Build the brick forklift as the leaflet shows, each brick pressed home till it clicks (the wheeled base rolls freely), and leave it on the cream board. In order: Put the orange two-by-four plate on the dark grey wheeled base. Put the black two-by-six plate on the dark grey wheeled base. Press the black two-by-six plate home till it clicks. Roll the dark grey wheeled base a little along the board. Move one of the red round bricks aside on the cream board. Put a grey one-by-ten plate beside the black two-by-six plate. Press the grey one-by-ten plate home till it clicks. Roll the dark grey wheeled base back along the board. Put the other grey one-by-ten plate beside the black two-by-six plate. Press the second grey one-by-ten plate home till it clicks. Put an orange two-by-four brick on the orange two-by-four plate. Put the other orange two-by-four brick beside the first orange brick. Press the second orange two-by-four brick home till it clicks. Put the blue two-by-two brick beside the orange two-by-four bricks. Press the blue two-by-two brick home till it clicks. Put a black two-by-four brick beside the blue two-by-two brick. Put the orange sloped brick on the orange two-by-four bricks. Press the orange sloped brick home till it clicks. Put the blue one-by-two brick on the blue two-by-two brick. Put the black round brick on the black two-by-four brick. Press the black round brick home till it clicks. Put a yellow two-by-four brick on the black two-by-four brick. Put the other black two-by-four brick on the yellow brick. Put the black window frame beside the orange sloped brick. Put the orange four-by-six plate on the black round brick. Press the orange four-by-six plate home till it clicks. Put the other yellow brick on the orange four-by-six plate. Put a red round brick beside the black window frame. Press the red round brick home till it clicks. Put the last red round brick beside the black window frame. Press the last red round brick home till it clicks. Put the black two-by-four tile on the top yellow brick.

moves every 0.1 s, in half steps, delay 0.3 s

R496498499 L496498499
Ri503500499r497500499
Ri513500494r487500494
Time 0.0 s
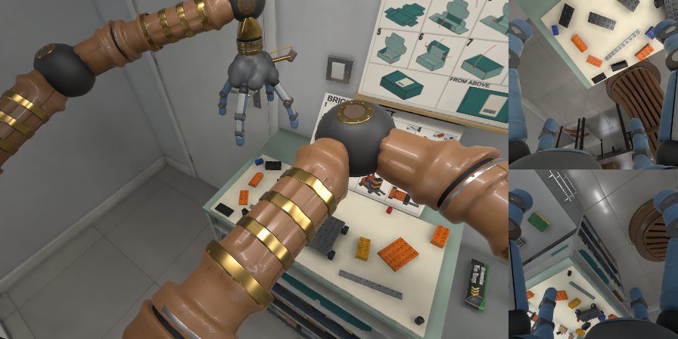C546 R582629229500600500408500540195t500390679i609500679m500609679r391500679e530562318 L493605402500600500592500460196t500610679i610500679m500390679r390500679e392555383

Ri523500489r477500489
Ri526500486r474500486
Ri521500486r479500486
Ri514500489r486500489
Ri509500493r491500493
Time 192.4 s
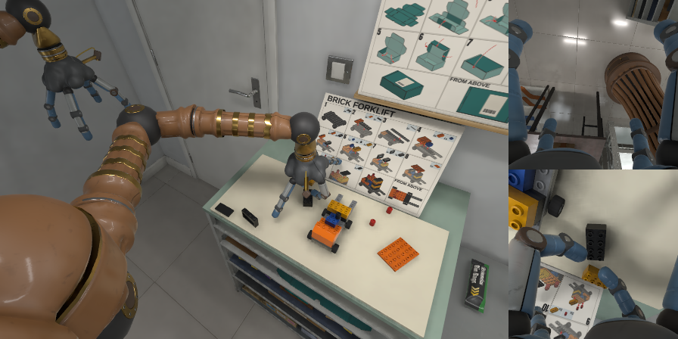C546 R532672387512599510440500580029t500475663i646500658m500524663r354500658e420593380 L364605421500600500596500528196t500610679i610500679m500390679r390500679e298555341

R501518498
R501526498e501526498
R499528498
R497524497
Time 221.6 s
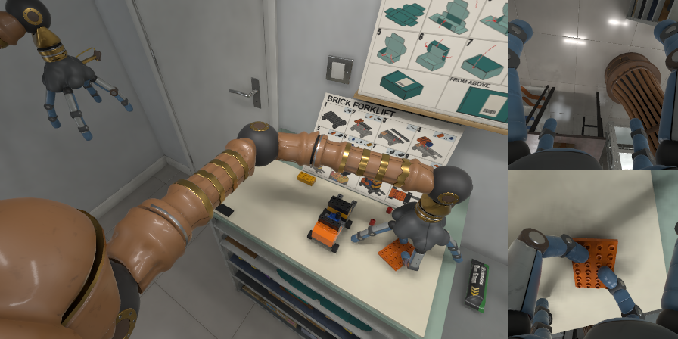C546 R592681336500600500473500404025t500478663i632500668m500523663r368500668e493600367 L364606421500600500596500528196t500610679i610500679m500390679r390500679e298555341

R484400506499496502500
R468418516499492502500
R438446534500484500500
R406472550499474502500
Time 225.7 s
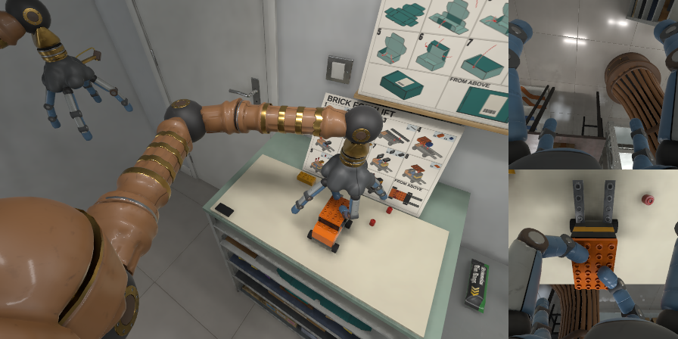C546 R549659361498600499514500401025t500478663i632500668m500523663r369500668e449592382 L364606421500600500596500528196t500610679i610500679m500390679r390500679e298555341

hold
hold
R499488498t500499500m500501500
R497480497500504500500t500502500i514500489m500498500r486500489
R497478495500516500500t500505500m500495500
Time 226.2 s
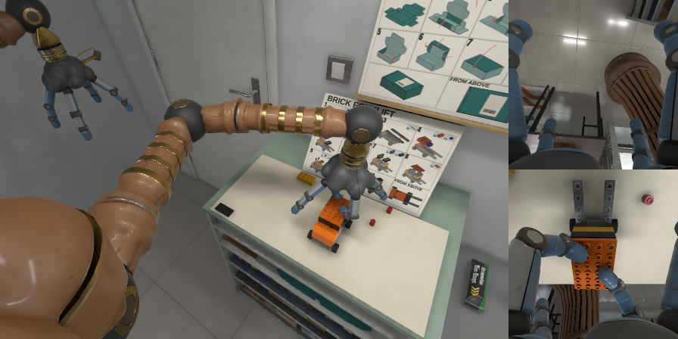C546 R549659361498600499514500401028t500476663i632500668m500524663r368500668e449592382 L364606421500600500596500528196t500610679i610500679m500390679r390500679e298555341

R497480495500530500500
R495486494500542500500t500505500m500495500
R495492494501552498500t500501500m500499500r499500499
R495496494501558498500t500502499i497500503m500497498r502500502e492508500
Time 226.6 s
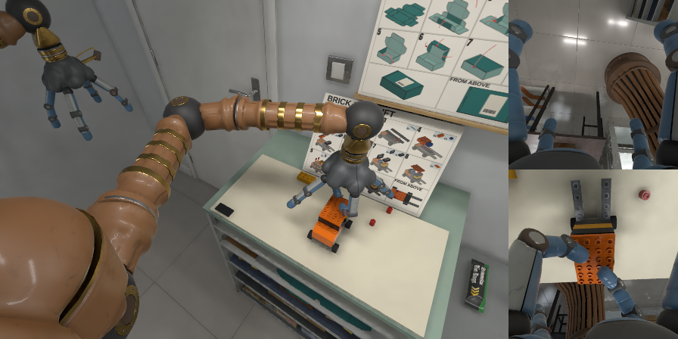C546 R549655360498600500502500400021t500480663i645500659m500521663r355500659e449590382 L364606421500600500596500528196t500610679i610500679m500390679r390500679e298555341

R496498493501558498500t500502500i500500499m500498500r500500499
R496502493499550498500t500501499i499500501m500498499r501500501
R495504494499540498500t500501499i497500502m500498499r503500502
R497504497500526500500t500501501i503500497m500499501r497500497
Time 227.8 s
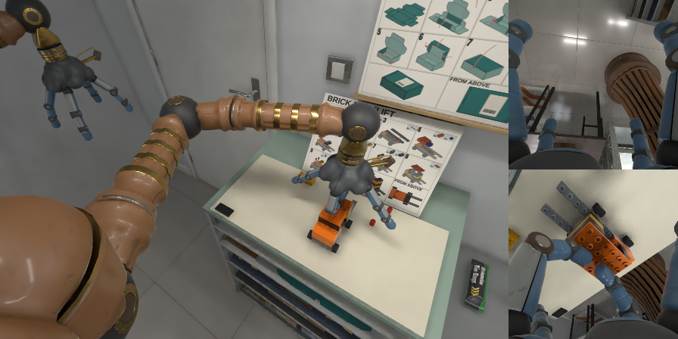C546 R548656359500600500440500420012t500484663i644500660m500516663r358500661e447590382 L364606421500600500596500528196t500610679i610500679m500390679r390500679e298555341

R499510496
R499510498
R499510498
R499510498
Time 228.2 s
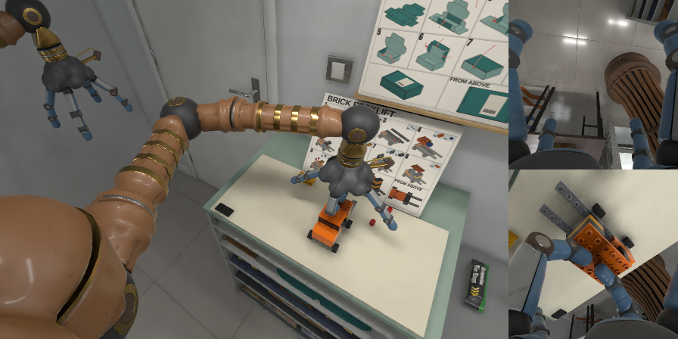C546 R548658359500600500440500420012t500484663i646500657m500516663r354500657e447591382 L364606421500600500596500528196t500610679i610500679m500390679r390500679e298555341

R499514498
R499520498m500501501
R499524498
R499528498t500498503m500503503
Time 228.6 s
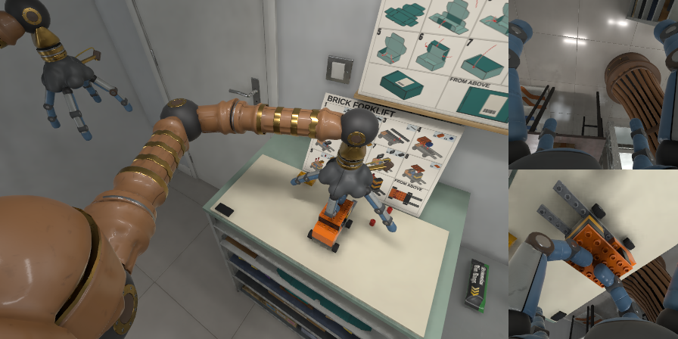C546 R548660359500600500440500420009t500486661i646500657m500514661r354500657e447592382 L363605420500600500596500528196t500610679i610500679m500390679r390500679e298555341

R501532498t500497504
R501532498t500496505
R499538496t500495507
R497542495t500494507m500506508
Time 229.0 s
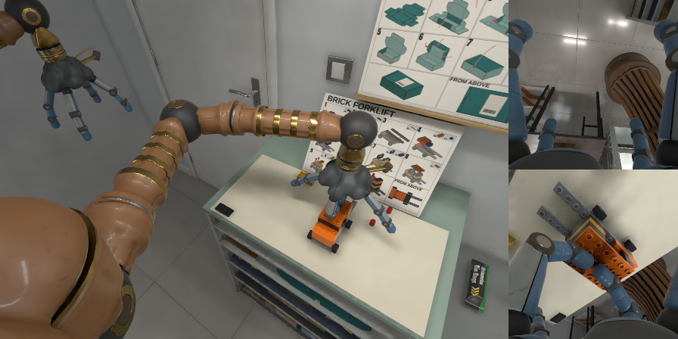C546 R548661359500600501440501420006t500488659i646500657m500513658r354500657e447593382 L363606420500600500596500528196t500610679i610500679m500390679r390500679e298555341

Rt500493509m500507510
R499536498t500491511m500508511
R499520498t500490512m500509512
R499502498t500489512m500510512
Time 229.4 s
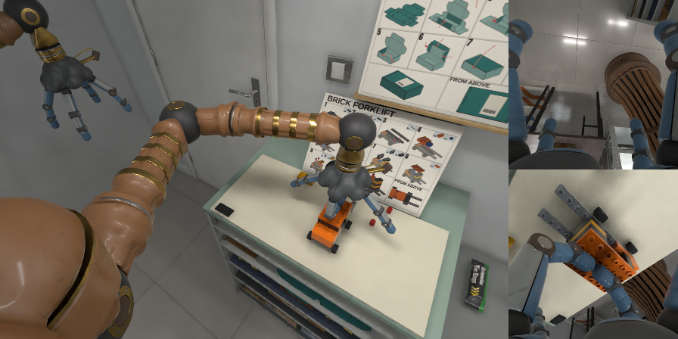C546 R548662359501600501440502420003t500489656i646500657m500512657r354500657e447593382 L363605420500600500596500528196t500610679i610500679m500390679r390500679e298555341

R499494498t500488512m500512511
R499490496t500487511m500513511
R497490495m500511508
R497494495t500492505m500509505
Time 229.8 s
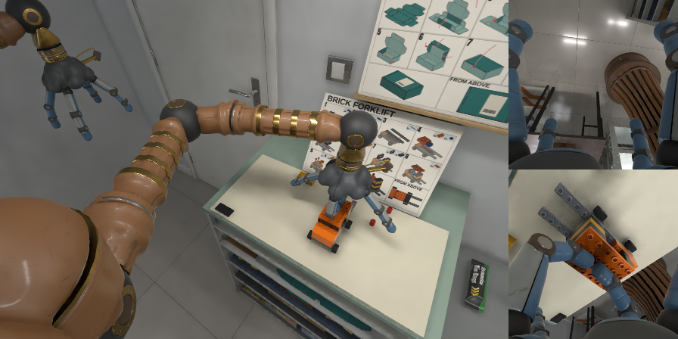C546 R548660360500600501440501420009t500485663i646500657m500513663r354500657e447592382 L364606421500600500596500528196t500610679i610500679m500390679r390500679e298555341

Rt500492502m500509501
Rt500494500m500504498
Rt500496498m500502497
Rt500500497m500498496
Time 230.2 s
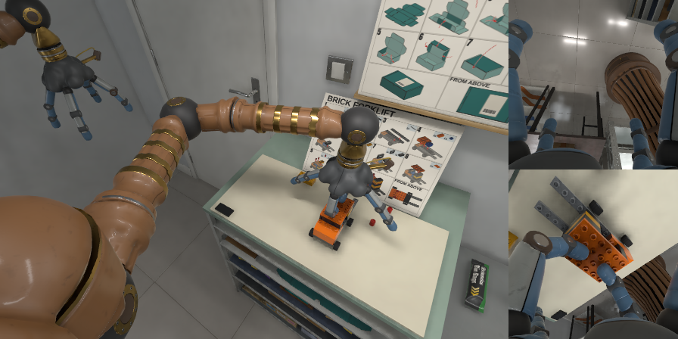C546 R548658359500600500440500420027t500476669i646500657m500523669r354500657e447591382 L364605421500600500596500528196t500610679i610500679m500390679r390500679e298555341

Rt500502497m500496496
Rt500505497m500496498
Rt500506497m500497499
Rt500505498m500498499
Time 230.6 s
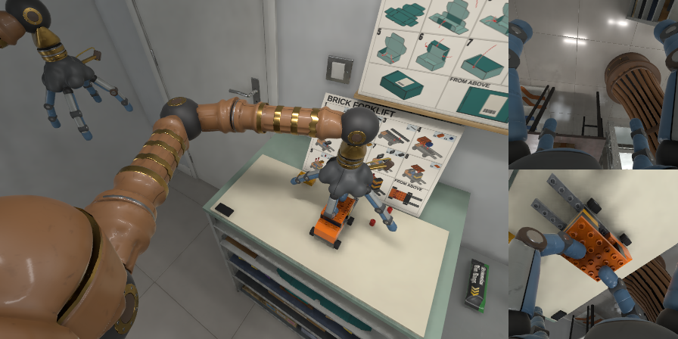C546 R548659359500600500440500420030t500474666i646500657m500523664r354500657e447591382 L364606421500600500596500528196t500610679i610500679m500390679r390500679e298555341

hold
hold
R498488501500502500500
R495480511500506500500
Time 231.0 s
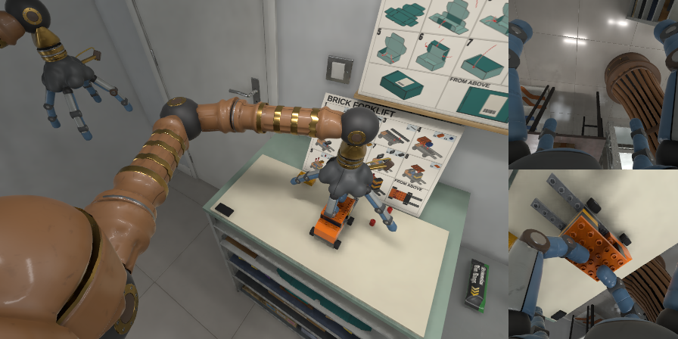C546 R548659359500600500440500420021t500480663i646500657m500520663r354500657e447591382 L364605421500600500596500528196t500610679i610500679m500390679r390500679e298555341

R487478536500516500500e477500501
R479482565500530500500t500497500m500503500
R471488592500542500500t500496500m500504500
R465492611500550500500m500504500
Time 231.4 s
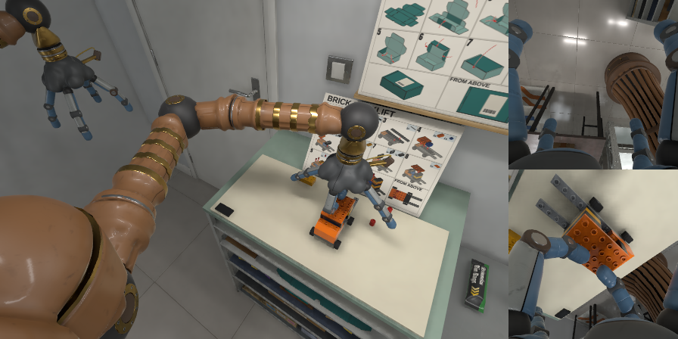C546 R546655365500600500432500426021t500480663i646500657m500520663r354500657e445590382 L364605421500600500596500528196t500610679i610500679m500390679r390500679e298555341

R463496620500554500500
R463498620501556498500
R466502609502552499500
R471508593504542499500e490510499
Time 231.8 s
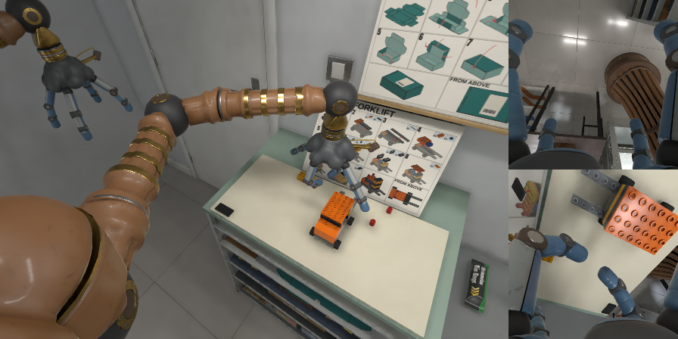C546 R540654387499600499412499453028t500476663i646500657m500524663r354500657e437587382 L363606421500600500596500528196t500610679i610500679m500390679r390500679e298555341

R480524563502528501500e496520499
R489544532502516501500
R497560510
R500564500
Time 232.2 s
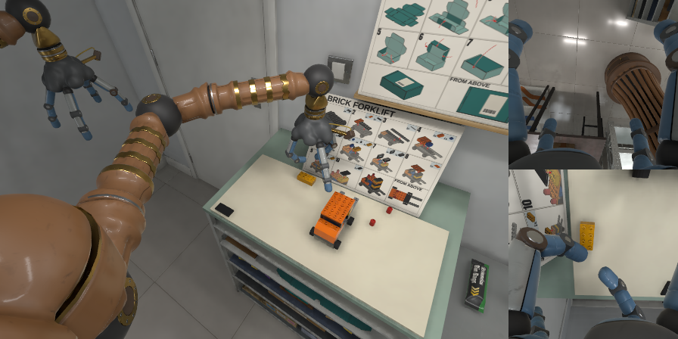C546 R534657408500600499401500484029t500476663i646500657m500524663r354500657e433589382 L364606421500600500596500528196t500610679i610500679m500390679r390500679e298555341

R499552496
R497532495
R499514496
hold
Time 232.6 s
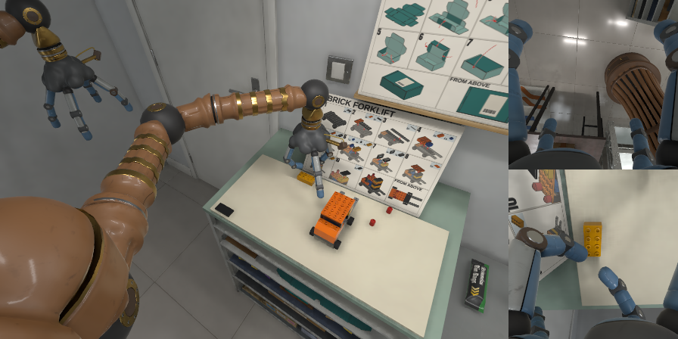C546 R533671410499600500401499486029t500476663i646500657m500524663r354500657e434595382 L364605421500600500596500528196t500610679i610500679m500390679r390500679e298555341

hold
R501506498
R501518498
R501526498
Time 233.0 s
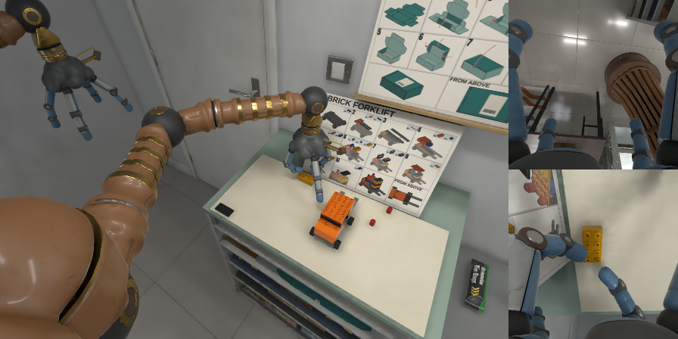C546 R534673410500600500401500486029t500476663i646500657m500524663r354500657e434596381 L363606421500600500596500528196t500610679i610500679m500390679r390500679e298555341

R499528498
R499522496
R499514496
R499508498
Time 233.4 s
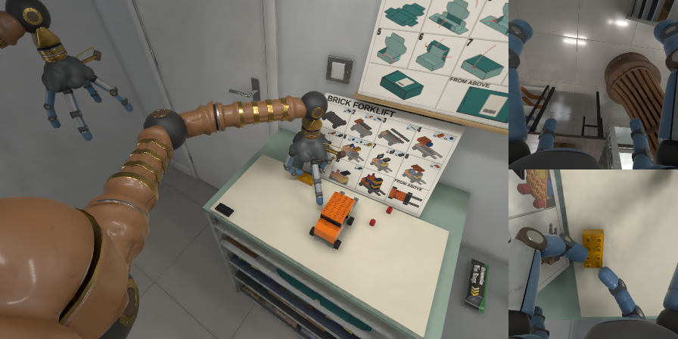C546 R534678410499600500401499486029t500476663i646500657m500524663r354500657e434599381 L364606421500600500596500528196t500610679i610500679m500390679r390500679e298555341

R499504498
hold
R499498498t500503499m500497500
R499498498t500506499m500495500
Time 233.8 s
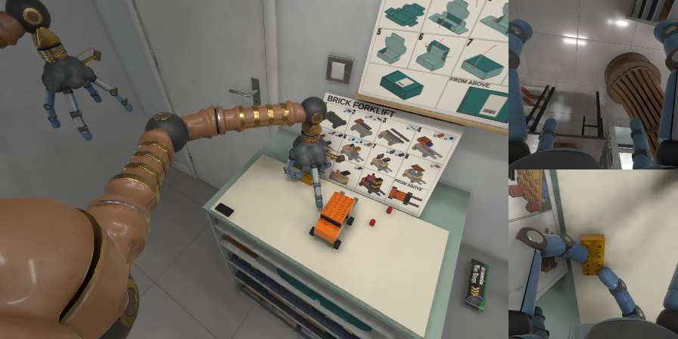C546 R534681410500600500401500486029t500476663i646500657m500524663r354500657e434600381 L364606421500600500596500528196t500610679i610500679m500390679r390500679e298555341

Rm500495500
Rt500501499m500499499
Rt500502498i496500504m500496497r504500504
Ri494500505m500496496r507500506
Rt500503498i492500506m500495497r507500506
Ri494500505r505500504
Ri493500505r505500504
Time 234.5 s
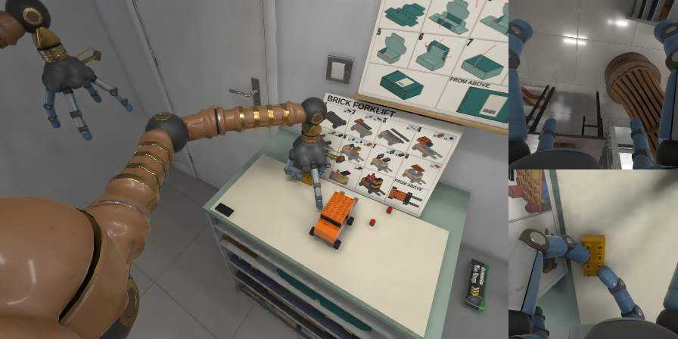C546 R534681410500600500401500486025t500478663i645500659m500523664r355500659e434600381 L364606421500600500596500528196t500610679i610500679m500390679r390500679e298555341

hold
Rr504500503
R499496498i497500502
R499486498
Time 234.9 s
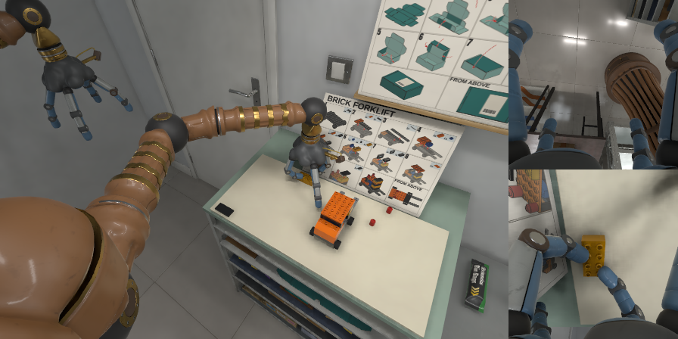C546 R534681410500600500401500486025t500478663i634500667m500523663r363500665e434600381 L364606421500600500596500528196t500610679i610500679m500390679r390500679e298555341

R499470498
R499446498r502500501
R499424496
R499406496
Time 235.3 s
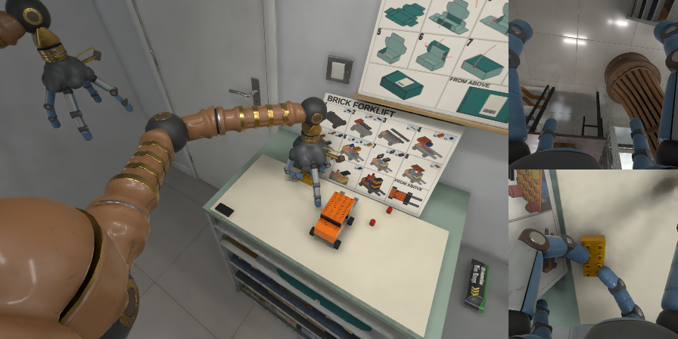C546 R534679410500600500401500486025t500478663i632500668m500523663r365500667e434599381 L364606421500600500596500528196t500610679i610500679m500390679r390500679e298555341

R500400492r501500501e503462503
R513416470e508468502
R525442443e518476501 Le510504503
R540466412
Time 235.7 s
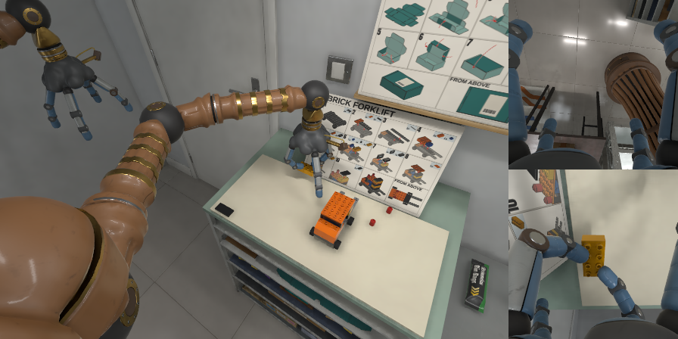C546 R534662410500600501401500486025t500478663i632500668m500523663r367500668e433589382 L363606421500600500596500528196t500610679i610500679m500390679r390500679e298555341

R551484390
R552500380
R550498385
R544498400
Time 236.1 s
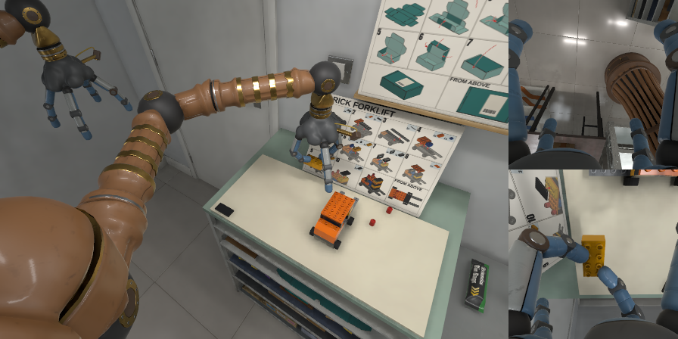C546 R541651395500600501401500486025t500478663i632500668m500523663r368500669e439585382 L364605421500600500596500528196t500610679i610500679m500390679r390500679e298555341

R534500420e540514497
R519504449
R510508474
hold
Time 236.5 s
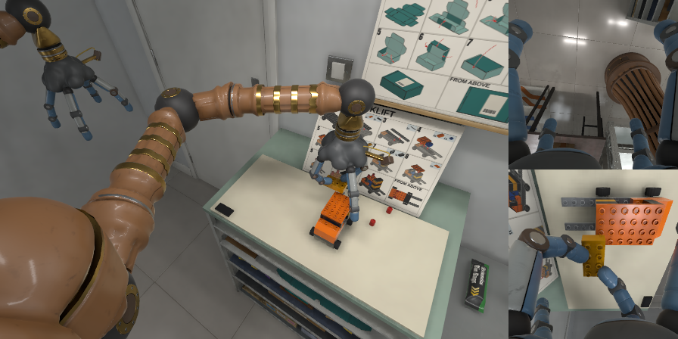C546 R551651372499600501401500486025t500478663i632500668m500523663r368500669e450585382 L364605421500600500596500528196t500610679i610500679m500390679r390500679e298555341

R499500496
hold
hold
R499500496
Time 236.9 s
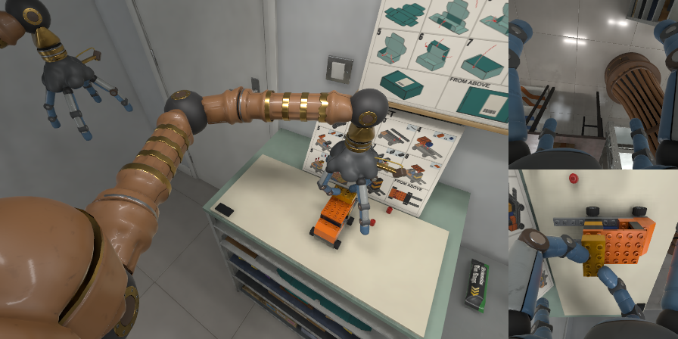C546 R553653367499600500401500486025t500478663i632500668m500523663r368500669e451587382 L363606421500600500596500528196t500610679i610500679m500390679r390500679e298555341

R501502496500498500500
R501502496
R499502498
hold
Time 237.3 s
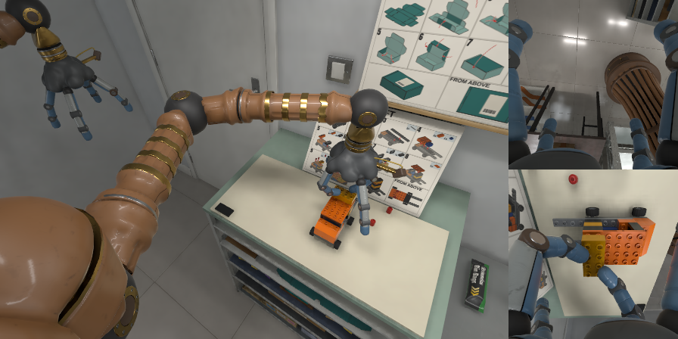C546 R554653367500600500401500486025t500478663i632500668m500523663r368500669e452587382 L364606421500600500596500528196t500610679i610500679m500390679r390500679e298555341

R499498498
hold
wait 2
R499500498
R499502498
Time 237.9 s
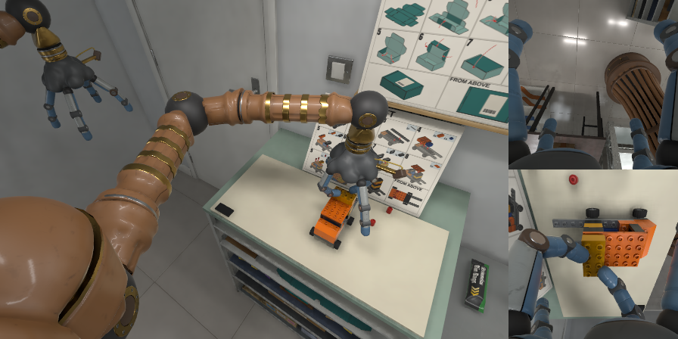C546 R554654367500600500401500485025t500478663i632500668m500523663r368500669e452587382 L364606421500600500596500528196t500610679i610500679m500390679r390500679e298555341

R499504498
R499506496
R499510496
R499514498
R499518498
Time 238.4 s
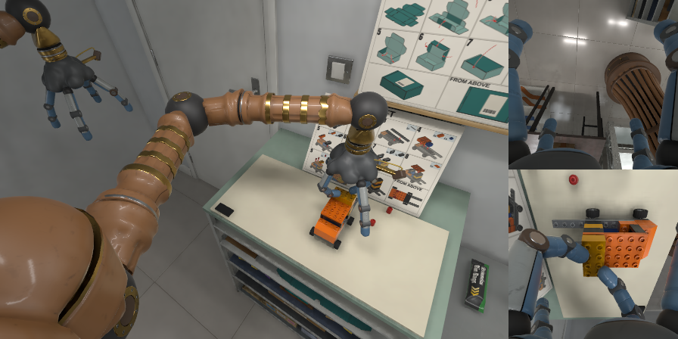C546 R554655367500600500401500485025t500478663i632500668m500523663r368500669e452588382 L363605421500600500596500528196t500610679i610500679m500390679r390500679e298555341

R499522498
R499524498
R499526498
R499530496
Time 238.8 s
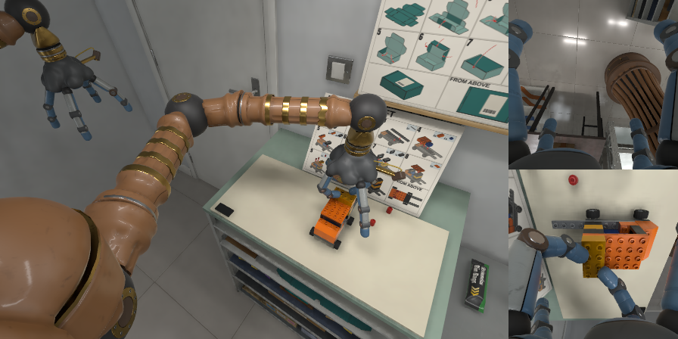C546 R554656367500600500401500485026t500478662i632500668m500524662r368500669e452589382 L363606420500600500596500528196t500610679i610500679m500390679r390500679e298555341

hold
hold
R499528498
hold
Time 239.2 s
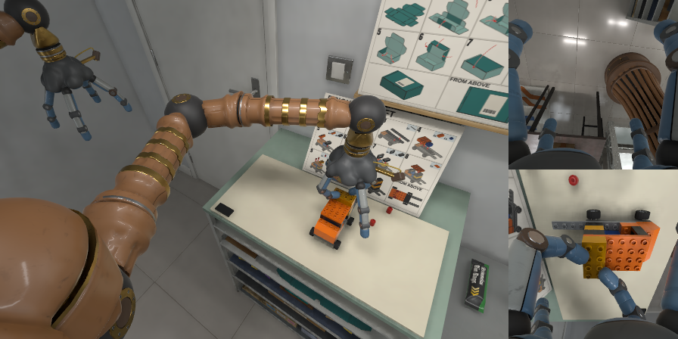C546 R554657367500600500401500485026t500479661i632500668m500524661r368500669e452589382 L363606420500600500596500528196t500610679i610500679m500390679r390500679e298555341

hold
R499512498t500502501m500495500
R499500498t500501500m500498500
R499494496t500500499m500500499
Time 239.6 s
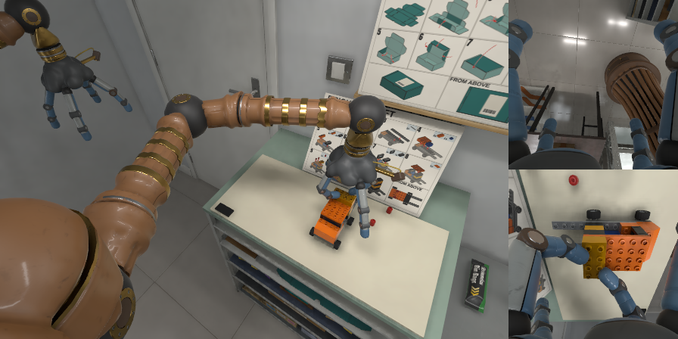C546 R554657367500600500401500485026t500478660i632500668m500524661r368500669e452589382 L363606420500600500596500528196t500610679i610500679m500390679r390500679e298555341

R497492495t500498499m500502499
R497490495
Ri501500499m500501500r499500499
Rt500498501i507500495m500501501r493500495
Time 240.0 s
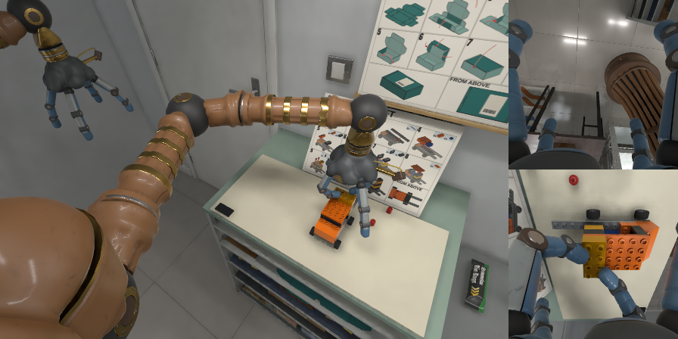C546 R554656367499600500401499485028t500477660i632500668m500525661r368500669e452588382 L364606421500600500596500528196t500610679i610500679m500390679r390500679e298555341

Rt500497502i511500492m500501502r490500492
Ri510500492r490500492
Ri507500494m500501501r493500494
R499496498t500499501i505500496r495500496
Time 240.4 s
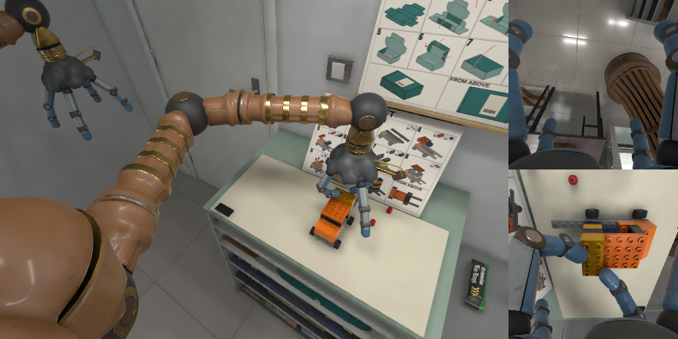C546 R554655367500600500401500485031t500475661i637500664m500526662r362500665e452588382 L363605421500600500596500528196t500610679i610500679m500390679r390500679e298555341

R499488498
R501476496
R510460493500498500500
R529452488500494500500t500503500m500497500
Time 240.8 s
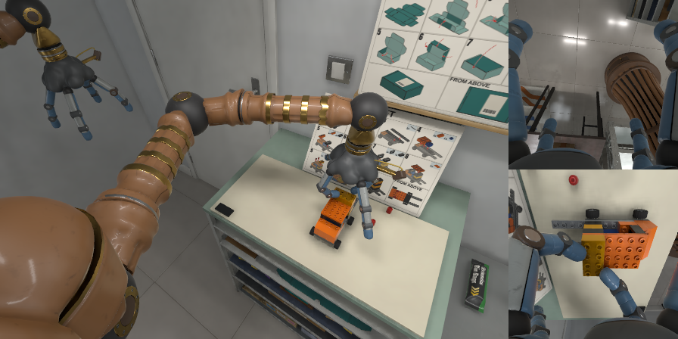C546 R554654367500600500401500485034t500473663i646500658m500527663r354500658e452587382 L364606421500600500596500528196t500610679i610500679m500390679r390500679e298555341

R558462479500490500500t500505500m500495500
R583476474500488500500t500505500
R583490472502492501500t500501500m500499500
R569504477502496499500t500502499i497500503m500497498r502500501
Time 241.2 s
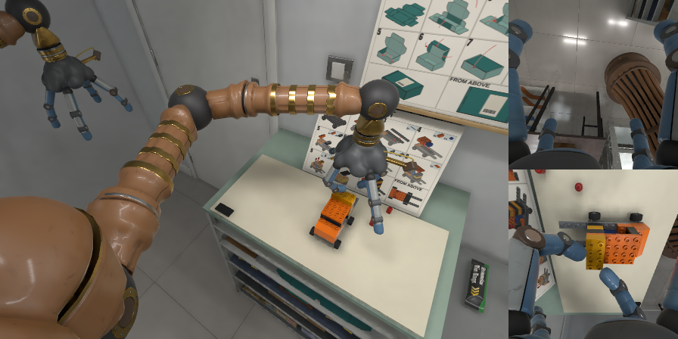C546 R561646364500600500402500481029t500476663i646500658m500525663r354500658e459582381 L363606421500600500596500528196t500610679i610500679m500390679r390500679e298555341

R547530482t500502500i500500499m500498500r500500499e543528488 Le510502503
R524558488t500501499i499500501m500498499r500500499
R509584496t500501499i497500502m500498499r504500504
R501594498t500501500i503500497m499500500r499500499
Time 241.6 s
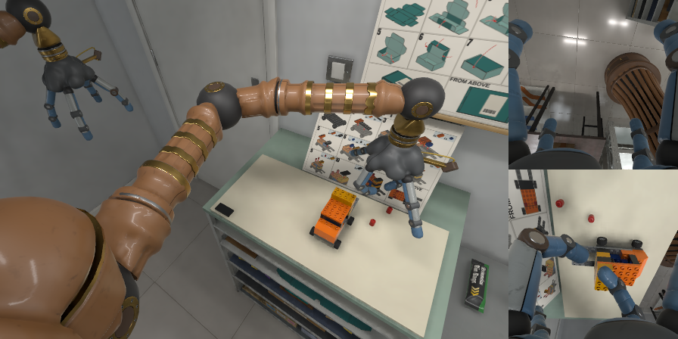C546 R578650359499600500403499477022t500479662i644500659m500521662r356500659e475583377 L364605421500600500596500528196t500610679i610500679m500390679r390500679e298555341

R499588496t500502500i501500499m500498500r503500503
R499570496t500501500i501500499m500499500
R497546497t500499501i505500496m500500501r495500496
R497526497i505500496r492500493
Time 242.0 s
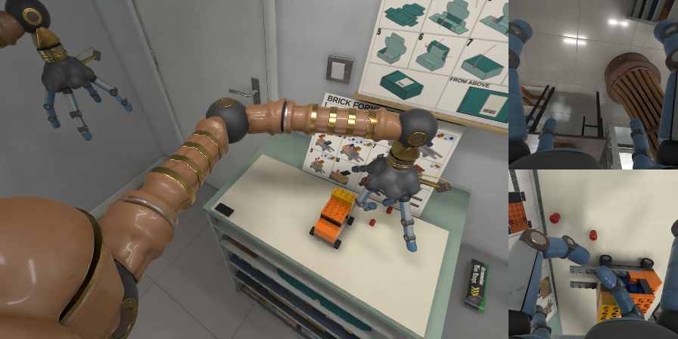C546 R578670359499600500403499477019t500481662i641500662m500520662r360500663e476593376 L364606421500600500596500528196t500610679i610500679m500390679r390500679e298555341

hold
R498500499i504500496r497500497
Ri502500498
hold
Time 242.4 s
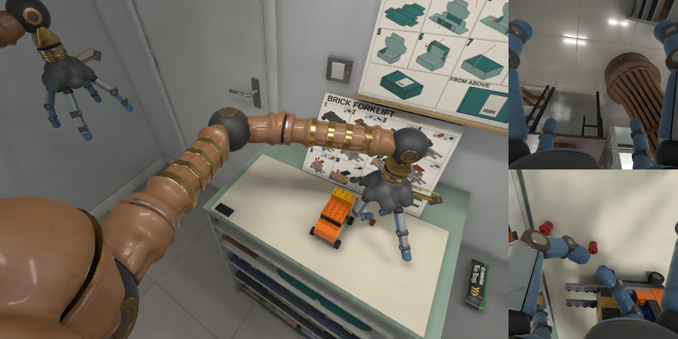C546 R578675359500600500403500477021t500480663i644500660m500520663r355500658e476597375 L364605421500600500596500528196t500610679i610500679m500390679r390500679e298554341

R499498496
R499506496
R501518496
R501526496
R499528498
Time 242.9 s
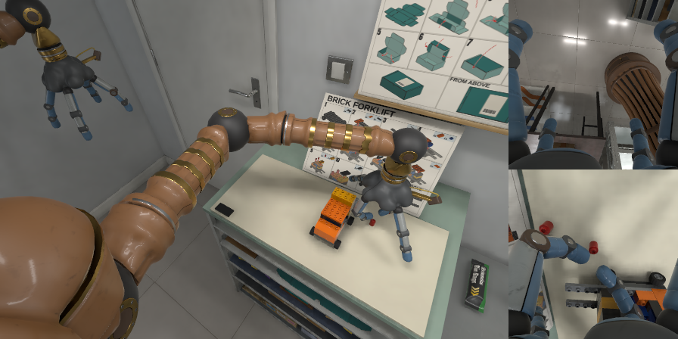C546 R578675359500600500403500477021t500480663i646500658m500520663r354500658e476597375 L364606421500600500596500528196t500610679i610500679m500390679r390500679e298554341

R497522497
R499514498
R499508498
R499504498
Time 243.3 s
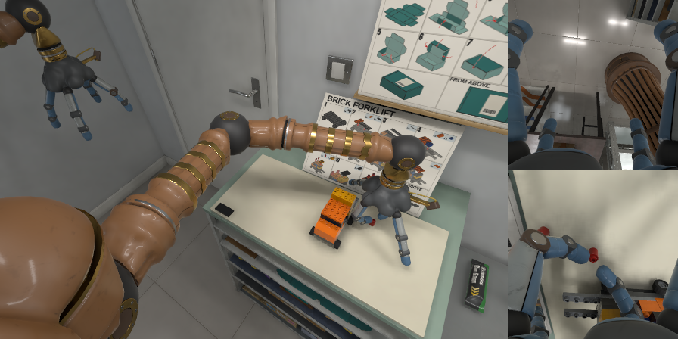C546 R578682359500600500403500477021t500480663i646500658m500520663r354500658e476600375 L364606421500600500596500528196t500610679i610500679m500390679r390500679e298555341

hold
hold
R499498498t500505500m500495500
hold
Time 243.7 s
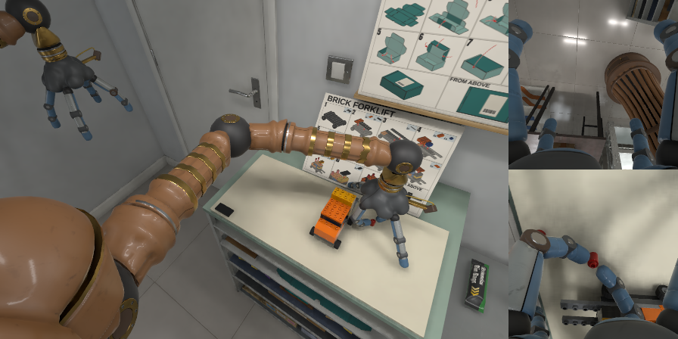C546 R578683359500600500403500477021t500480663i646500658m500520663r354500658e476601375 L364606421500600500596500528196t500610679i610500679m500390679r390500679e298555341

Rt500505500m500495500
Rt500505500m500495500
Rt500502498i499500501m500497498r501500501
Rt500502497i493500506m500496496r507500506
hold
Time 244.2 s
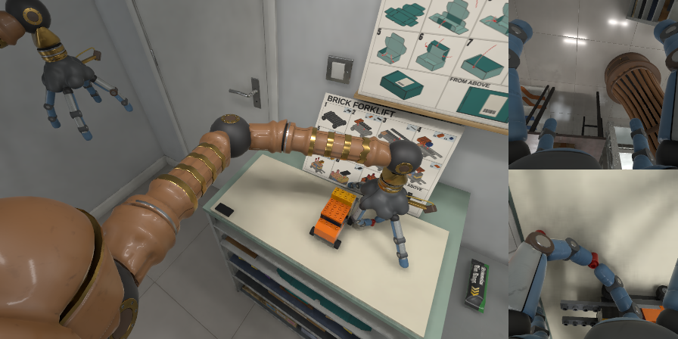C546 R579683359500600500403500477011t500485664i646500658m500516664r354500658e476601375 L364606421500600500596500528196t500610679i610500679m500390679r390500679e298555341

Rt500504498i492500506m500495497r508500506
Ri492500506r508500506
Ri492500506r508500506
Ri492500505r508500505
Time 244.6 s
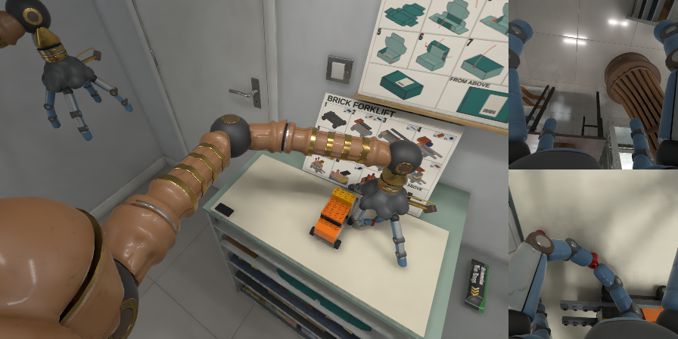C546 R578683359500600500403500477011t500485663i639500663m500515662r361500663e476601375 L364606421500600500596500528196t500610679i610500679m500390679r390500679e298555341

R499492498
R499484498r504500502
R499466498i498500501r502500502
R499446498
